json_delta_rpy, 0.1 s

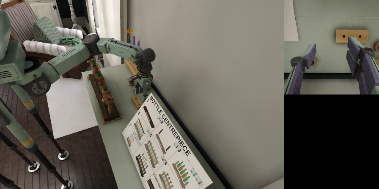R 730 -178 144, -1 0 -100, -1 100 0, 56. Base. Camera 427 -748 781, 34 63 -70, 91 -41 6

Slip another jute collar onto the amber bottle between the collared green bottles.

{"arm": {"position": {"x": 16.4, "y": -11.5, "z": -11.5}}}
